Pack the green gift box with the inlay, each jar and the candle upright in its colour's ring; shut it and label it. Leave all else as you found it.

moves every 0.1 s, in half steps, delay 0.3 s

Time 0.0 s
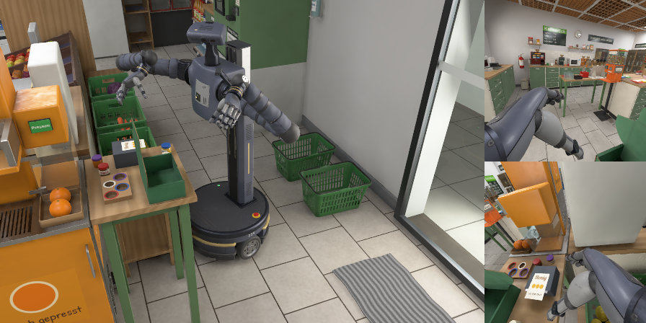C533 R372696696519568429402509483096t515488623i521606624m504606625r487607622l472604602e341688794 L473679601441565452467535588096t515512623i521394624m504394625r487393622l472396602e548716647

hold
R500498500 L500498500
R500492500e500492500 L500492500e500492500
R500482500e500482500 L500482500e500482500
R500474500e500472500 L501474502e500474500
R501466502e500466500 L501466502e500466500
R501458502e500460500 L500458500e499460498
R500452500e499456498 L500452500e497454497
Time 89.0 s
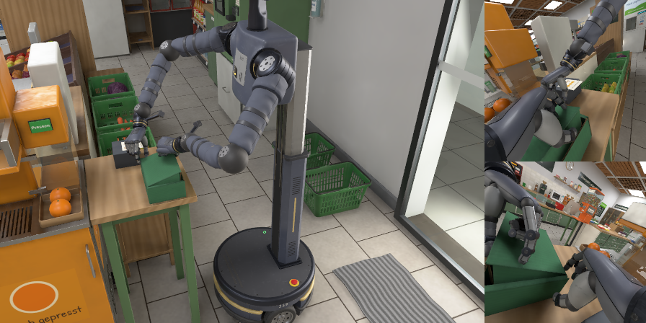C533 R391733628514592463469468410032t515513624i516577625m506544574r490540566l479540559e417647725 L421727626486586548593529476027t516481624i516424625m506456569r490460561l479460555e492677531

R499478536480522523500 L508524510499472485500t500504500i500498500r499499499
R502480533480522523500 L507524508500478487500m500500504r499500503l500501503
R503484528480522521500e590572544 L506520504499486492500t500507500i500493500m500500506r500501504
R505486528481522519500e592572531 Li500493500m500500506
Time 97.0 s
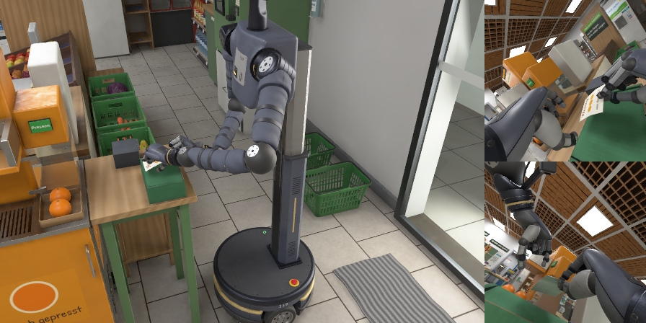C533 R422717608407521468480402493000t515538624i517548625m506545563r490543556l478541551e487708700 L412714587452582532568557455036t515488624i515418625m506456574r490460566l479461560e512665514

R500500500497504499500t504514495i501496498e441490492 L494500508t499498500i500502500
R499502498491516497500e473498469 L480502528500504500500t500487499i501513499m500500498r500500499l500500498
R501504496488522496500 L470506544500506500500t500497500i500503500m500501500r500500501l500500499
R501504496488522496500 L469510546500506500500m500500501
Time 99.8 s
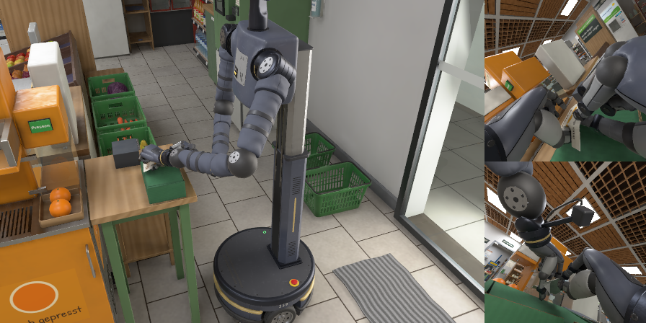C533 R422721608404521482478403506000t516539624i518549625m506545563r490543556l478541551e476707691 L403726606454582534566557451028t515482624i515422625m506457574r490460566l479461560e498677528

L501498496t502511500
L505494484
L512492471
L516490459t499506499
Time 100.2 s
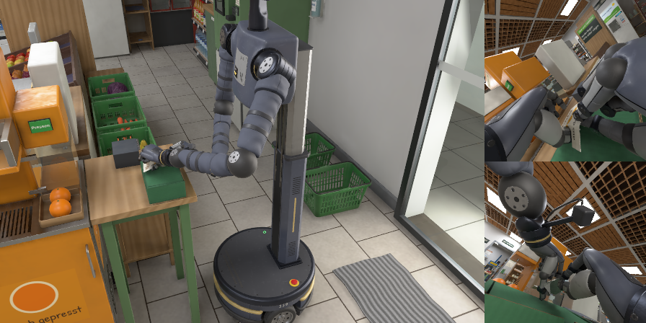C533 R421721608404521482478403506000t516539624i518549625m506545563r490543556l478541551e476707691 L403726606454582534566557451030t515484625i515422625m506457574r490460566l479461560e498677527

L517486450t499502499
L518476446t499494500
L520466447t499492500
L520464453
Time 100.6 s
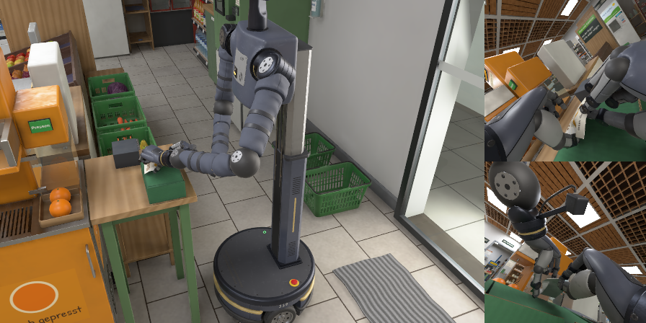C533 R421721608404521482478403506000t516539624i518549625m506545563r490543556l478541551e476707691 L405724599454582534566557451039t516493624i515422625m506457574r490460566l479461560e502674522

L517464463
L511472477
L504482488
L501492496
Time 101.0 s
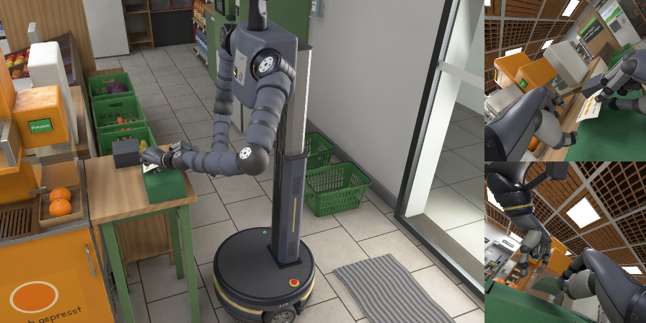C533 R421721608404521482478403506000t516539624i518549625m506545563r490543556l478541551e476707691 L410716588454582534566557452032t515486624i515422625m506457574r490460566l479461560e508665515

hold
hold
R503498503497494497500 L495502510
R504498507494488494500 L490502520
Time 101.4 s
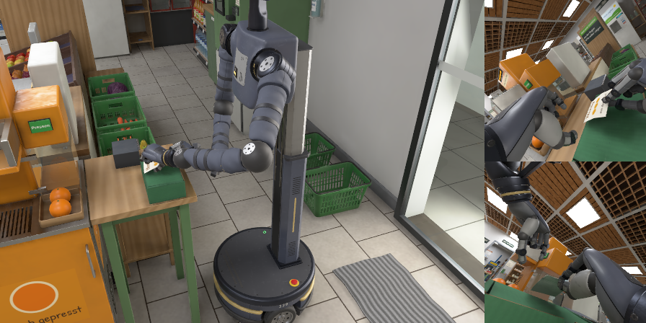C533 R421721608404521482478403506000t516539624i518549625m506545563r490543556l478541551e476707691 L410714586454582534566557451031t515485624i515422625m506457574r490460566l479461560e509663513

R504500513491482492500 L484504535
R502500514491480492500 L479506545
R502504512491482492500 L476510550
R501508508494484494500e483494526 L478512549
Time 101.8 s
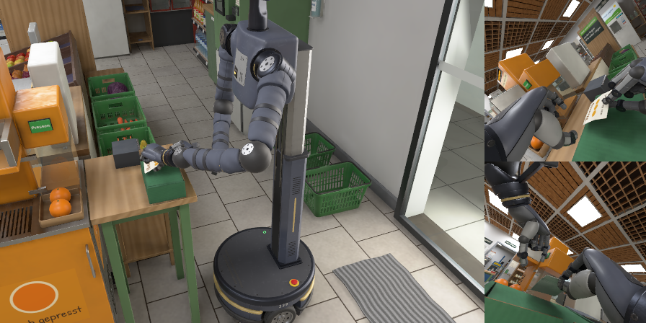C533 R422721608406523476474404507000t516539624i518549625m506545563r490543556l478541551e475707696 L409714589454582534566557451031t515485624i515422625m506457574r490460566l479461560e506664515

R501510504497490497500e486496515 L483514544
R501510502 L485514537
R500508500 L490512527
R500504500 L495510516
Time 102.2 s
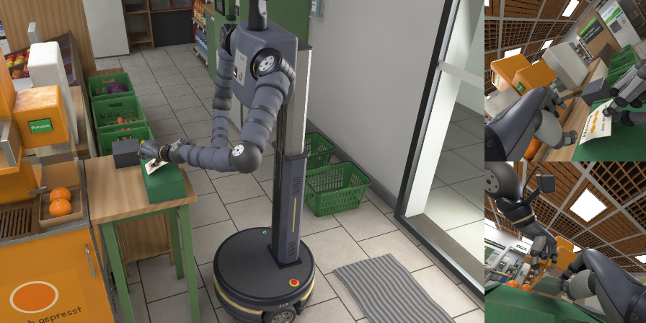C533 R422722610411526463469405509000t516539624i518549625m506545563r490543556l478541551e472706702 L404717599454582534566557451031t515485624i515422625m506457574r490460566l479461560e498669521

L499506509
hold
hold
hold
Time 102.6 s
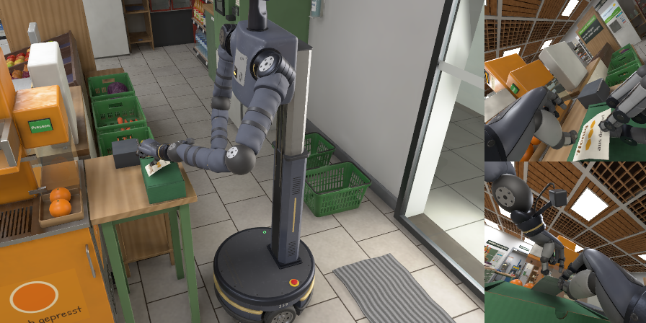C533 R422724610411526462468406509000t516539624i518549625m506545563r490543556l478541551e473706701 L402719604454582534566557451031t515485624i515422625m506457574r490460566l479461560e496672524

hold
hold
R502500499
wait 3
L499514503
L500526506
L501532510
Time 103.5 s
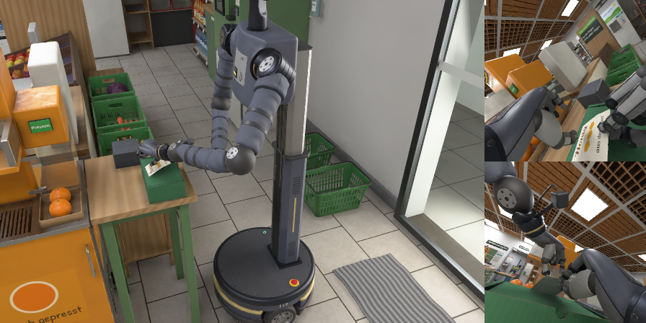C533 R423724610411526462468406509000t516539624i518549625m506545563r490543556l478541551e473706701 L402719605454582534566557451031t515485624i515422625m506457574r490460566l479461560e496672524

L502528508
L503526503
L503518501
L503514501
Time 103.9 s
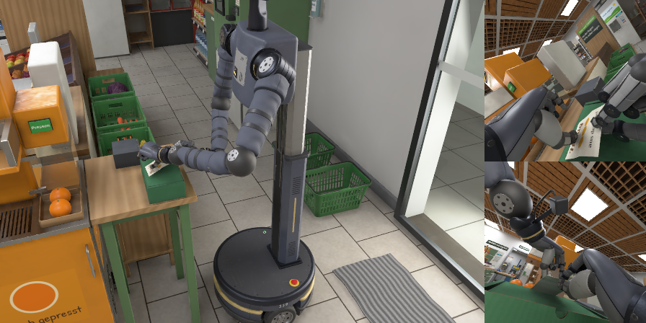C533 R423724610411526462468406509000t516539624i518549625m506545563r490543556l478541551e473706701 L402724606454582534566557451031t515485624i515422625m506456574r490460566l479461560e497677527

hold
R500498500 Lt500505501
Lt500506501
Rt503510497i500496499 Lt500507501
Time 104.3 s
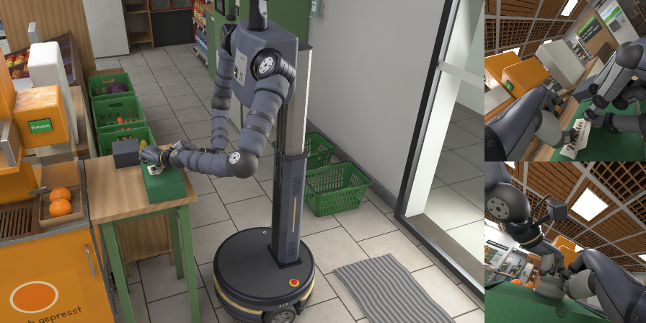C533 R423724610411526462468406509000t515539624i518549625m506545563r490543556l478541551e473706701 L403727606454582534566557451027t515481624i515422625m506456574r490460566l479461560e498678528

R500502500t501503499i500499500 Lt500508501
Rt500499500i500501500 Lt500509501
R501502502t500498500i500502501
R503502501t501496500i500503501 Lt500510501
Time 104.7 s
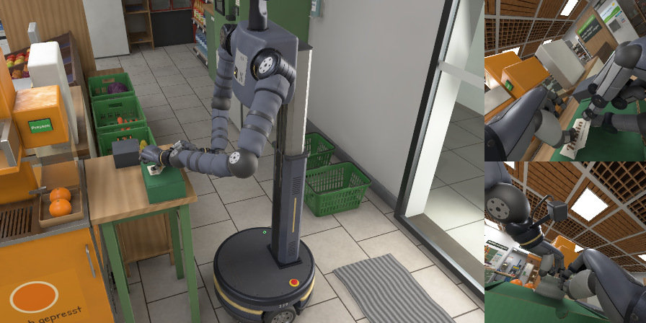C533 R423724610411526462468406509000t515539624i517549625m506545563r490543556l478541551e473706701 L403727606454582534566557451027t515481624i515422625m506457574r490460566l479461560e498678528

Rt500496500i499505502 Lt500511501
R503502501t500487500i498516501m500499505r500498503l500499501
R505502503t501482500i498517500m500499506r500499503l501498505 Lt500512501
R509502503t501482499m500500506r500498507l500499504
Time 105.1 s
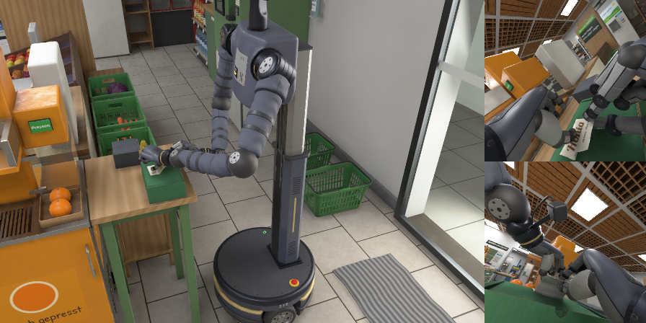C533 R423724610411526462469406509000t515536624i518551626m506545563r490543556l478541551e473706701 L403727606454582534566557451027t515481624i515422625m506457574r490460566l479461560e498678528

R514502504t502487499m500500503r500499505l500499503 Lt500512501
R516502503m500500502r500500503l500500502 Lt500513500
R519500506t501505501m500500502r500500502
R521500508t500510501m500500502r500500502l501500502 Lt501514500
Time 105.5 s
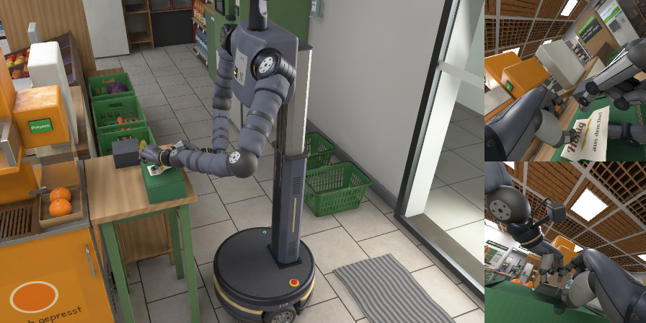C533 R425724611411526462469406509024t514517624i516568626m506544569r490541562l478540555e474706702 L403726606454582534566557451028t515482624i515422625m506456574r490460566l479461560e498678528

R524500509t500511501m500500502
R526498508m500500502r500500502l500500502
R524496509m500500502l500500502 Lt501515500
R521498508m500500502e504498507
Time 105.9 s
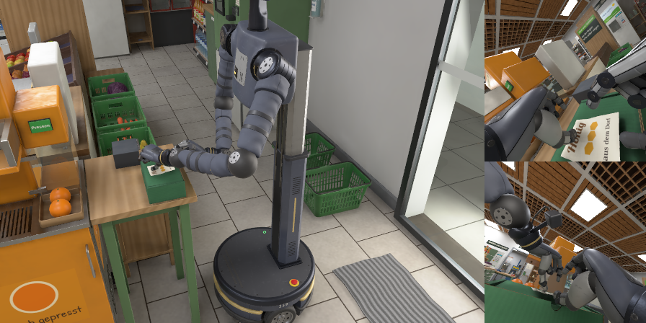C533 R430724613411526462468406509021t516521624i515569626m507544571r490541565l479539558e477707704 L403726606454582534566557451029t515483624i515422625m506456574r490460566l479461560e498678528

hold
Lt500515500
R497500499 Lt501516500
hold
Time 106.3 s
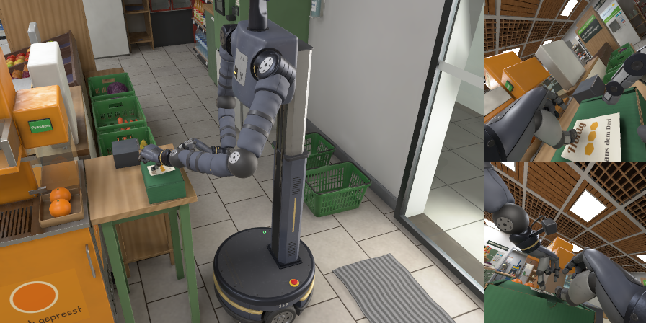C533 R435724614411526462468406509016t516525625i515569626m507544574r490541566l478539560e478706705 L403726606454582534566557451029t515483624i515422625m506457574r490460566l479461560e498678528

hold
R500500500
R504498507 L502506499t500516500
R511494522502498499500 L504496501500498500500t500517500
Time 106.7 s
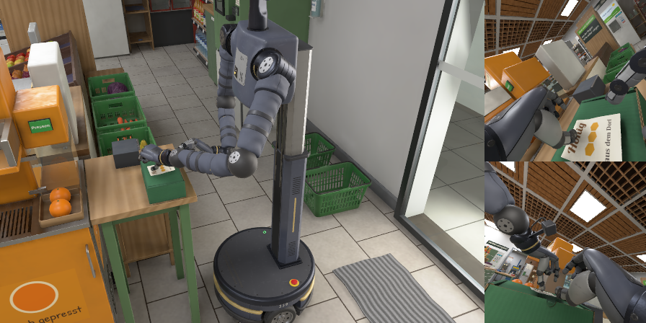C533 R435724614411526462468406509016t516525625i515569626m507544574r490541566l478539560e478706705 L403726606454582534566557451030t515484624i515422625m506456574r490460566l479461560e498678528

R514488535505496496500 L518490505e510496491
R512484544507494496500 L540492512t500512500
R505484549508494498500 L543502515t501506500
R497482554508494498500 L528518510t501501500
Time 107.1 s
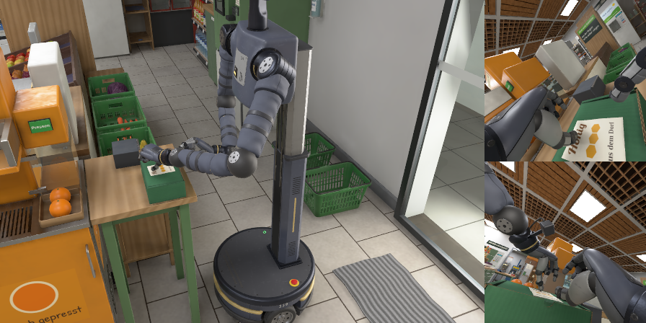C533 R436723617412527462468406508016t516525625i515569626m507544574r490541566l479539560e479706710 L403725606454582534566557452037t515491625i515422625m506456574r490460566l479461560e498677527

R485478564508494498500 L512524504t501498500
R476474575509494495500e471452585 L505522503t503498500
R469472586511492494500e465440593 L501514504t504500500
R467472591511492494500e466428595 L500502506t505501501
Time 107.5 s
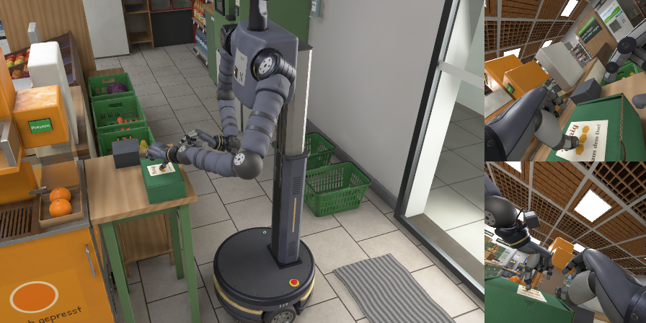C533 R437719628414532459465406501016t516525625i515569626m507544574r490541566l479539560e477700725 L410725608453582534566558452039t513492625i515422625m506456574r490460566l479461560e503679526

R468472588509492495500e470422588 L514494510t505501501
R471470579509492497500e472420576 L539490517
R474472569509492497500e475422565 L545498515t500497500
R476474561509494497500e478424554 L530514509t498496499
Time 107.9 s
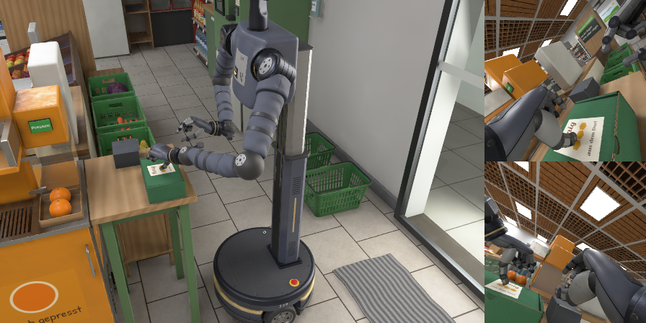C533 R431713646418539457461408491016t516525625i515569626m507544574r490541566l479539560e470685745 L411726609454582533566557451035t515489625i515422625m506456574r490460566l479461560e504679526

R472478556508494498500 L511520503
R466480556507494496500 L501514502
R464480552507496496500 L496504501
R465480547508496498500 L496488501
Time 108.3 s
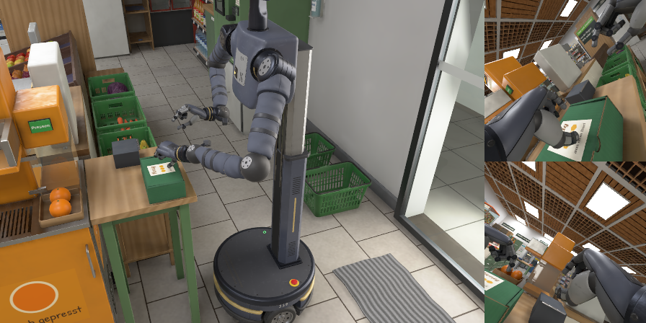C533 R426708661422544456459410483016t516525625i515569626m507544574r490541566l479539560e465669758 L418726611453582534566557452031t516485624i515422625m506456574r490460566l479461560e509682527

R470484537508496498500 L500466494t500503501
R477486526506496498500 L505442484
R486490515 L510428465
L515424449t500499500
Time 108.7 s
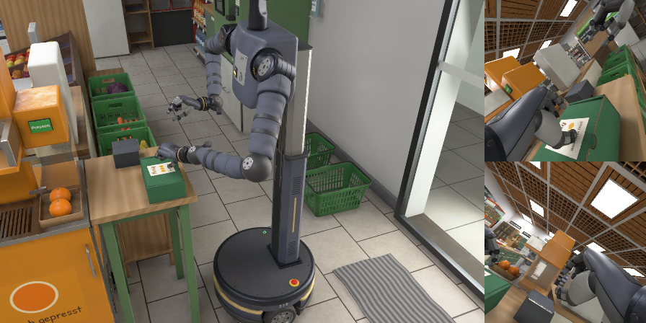C533 R419704671425548455458413476016t516525625i515569626m507544574r490541566l479539560e462654764 L418725612454582533566557452031t515484624i515422625m506456574r490460566l479461560e508680525

L516430434
L518438427
L515450430
L512464441
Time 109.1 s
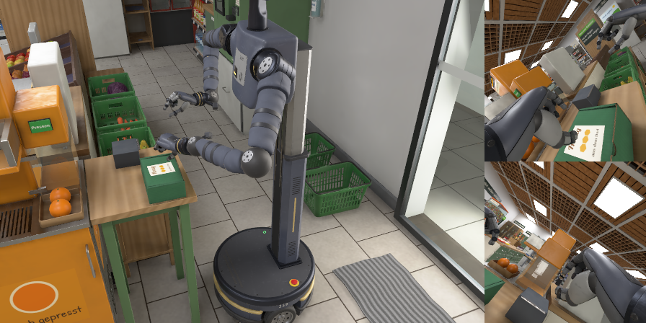C533 R416702674426550455457413474016t516525625i515569626m507544574r490541566l479539560e461650765 L420710603453582533566557452031t515485625i515422625m506457574r490460566l479461560e511666515

L508480460
L503492482
hold
hold
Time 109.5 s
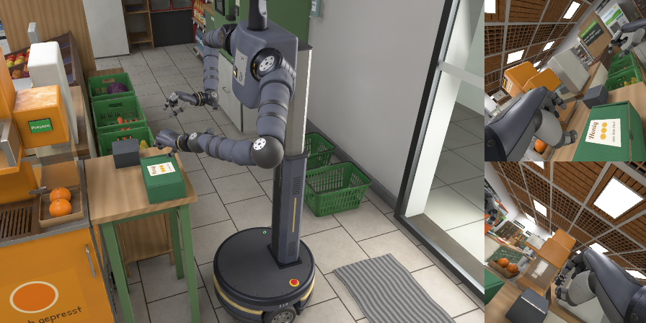C533 R416702674426550455458413474016t516525625i515569626m507544574r490541566l479539560e461650765 L423701589453582533566557452031t515485625i515422625m506457574r490460566l479461560e518654508

hold
R500500500
hold
hold
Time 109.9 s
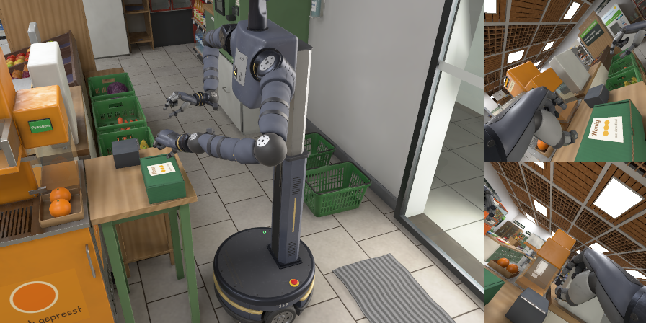C533 R416702674426550455457413474016t516525625i515569626m507544574r490541566l479539560e461650765 L423700588454582534566557452031t515485625i515422625m506456574r490460566l479461560e518654508

hold
hold
hold
hold
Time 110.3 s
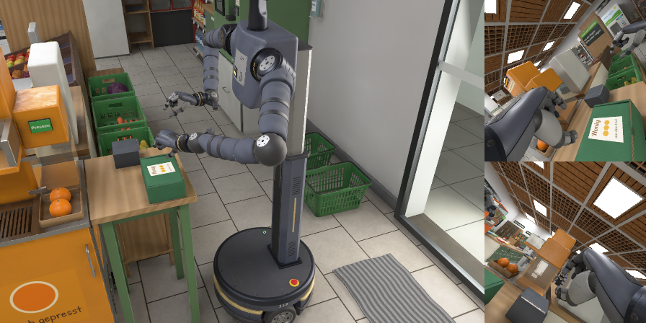C533 R416702674426550455458413474016t516525625i515569626m507544574r490541566l479539560e461650765 L423700588454582534566557452031t515485625i515422625m506456574r490460566l479461560e518654508

hold
hold
hold
hold
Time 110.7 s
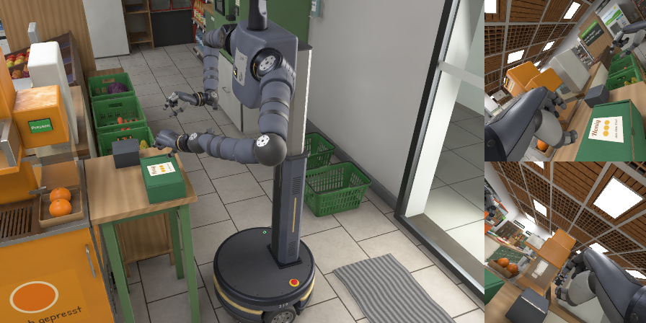C533 R416702674426550455457413474016t516525625i515569626m507544574r490541566l479539560e461650765 L423700588454582534566557452031t515485625i515422625m506456574r490460566l479461560e518654508

done
